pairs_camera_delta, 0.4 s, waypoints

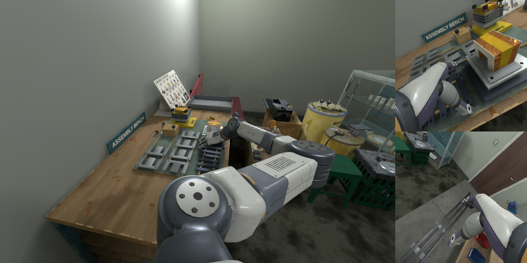R 570 251 131, 0 85 52, 99 -6 10, 96, tips 15 -12 123, 21 106 124, 4 106 125, -13 107 122, -28 104 102. L 84 78 879, 4 66 75, 96 18 -21, 96, tips 16 9 123, 24 -128 112, 3 -120 124, -14 -118 117, -36 -115 95. Base. Head 83 31. Camera 558, 0 -85 -52

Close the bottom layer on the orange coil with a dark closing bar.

R: position x=+0 y=+0 z=+0 | L: position x=-3 y=+4 z=+4 rotation rx=-0.1 ry=+0.2 rz=+0.1 thumb thumb_x=+0 thumb_y=+0 thumb_z=+0 index index_x=-1 index_y=+0 index_z=+0 middle middle_x=+0 middle_y=+0 middle_z=+0 ring ring_x=+0 ring_y=+0 ring_z=+0 little little_x=-1 little_y=-2 little_z=-2 | base forward=+0 left=+0 turn_left=+0.0
